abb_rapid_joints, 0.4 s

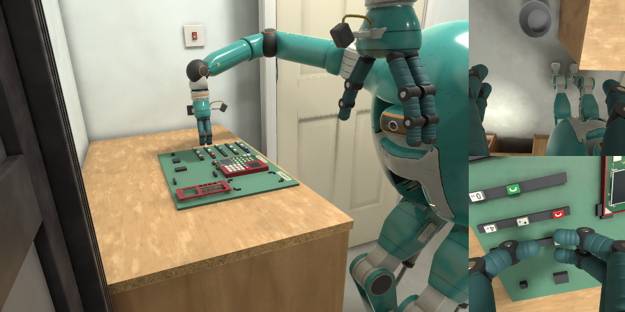R joints 116 87 -99 88 -72 73 118, 540 -403 50, 0 6 -100, 11 99 6, 13, tips 0 -16 130, 12 14 131, -12 15 130. L joints 137 84 -81 117 -61 98 -26, 414 217 243, 0 0 -100, 0 -100 0, 126, tips 0 75 145, 12 -74 147, -12 -74 147. Torso joints 384. Base. Camera 735 570 354, -27 -90 -33, -95 31 -5
T_ROB_R: MoveAbsJ [115.6,87.4,-99.3,87.8,-71.9,73.3,117.6], vmax, fine, tool0;
T_ROB_R: g_MoveTo 13.2;
T_ROB_R: Set_thumb [0.0,-15.8,129.5];
T_ROB_R: Set_index [11.5,14.4,130.8];
T_ROB_R: Set_middle [-11.5,14.6,130.5];
T_ROB_L: MoveAbsJ [137.1,83.9,-80.7,116.8,-60.8,97.6,-25.6], vmax, fine, tool0;
T_ROB_L: g_MoveTo 126.1;
T_ROB_L: Set_thumb [0.0,75.1,145.4];
T_ROB_L: Set_index [11.5,-74.1,146.5];
T_ROB_L: Set_middle [-11.5,-74.1,146.5];
Set_torso [383.6];
Set_base [0.0,0.0,0.0];

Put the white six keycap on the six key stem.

T_ROB_R: MoveAbsJ [112.9,83.6,-98.7,77.2,-70.0,73.4,111.0], vmax, fine, tool0;
T_ROB_R: g_MoveTo 13.3;
T_ROB_R: Set_thumb [0.0,-16.1,129.3];
T_ROB_R: Set_index [11.5,14.3,130.7];
T_ROB_R: Set_middle [-11.5,14.3,130.4];
